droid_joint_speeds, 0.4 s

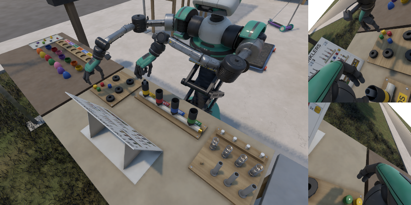R joints 103 56 -91 69 -109 57 -149, 690 -412 106, 0 -2 -100, 97 -22 0, 68, tips 15 6 124, 24 88 126, 6 89 125, -10 40 66, -21 39 60. L joints 100 8 -76 89 58 -80 46, 532 -140 178, 5 4 -100, -84 54 -2, 28, tips 15 -24 125, 24 -67 125, 6 -68 126, -10 -41 62, -22 -40 56. Torso joints 179. Base. Camera 991 375 699, -48 -48 -73, -67 74 -3

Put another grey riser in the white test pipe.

[0.00, 0.00, 0.00, 0.00, 0.00, 0.00, 0.00, 0.29, 0.000, 0.000, 0.000, 0.000, 0.000, 0.000, 0.000, 0.000, 0.000, 0.000, 0.000, 0.000, 0.000, 0.000, 0.000, -0.02, 0.55, 0.07, 0.45, 0.01, -0.16, 0.21, 0.64, 0.000, -0.003, 0.000, 0.000, 0.000, 0.000, 0.000, 0.000, 0.000, 0.000, 0.000, 0.004, 0.000, 0.000, 0.004, 0.000, 0.000, 0.000, 0.000]
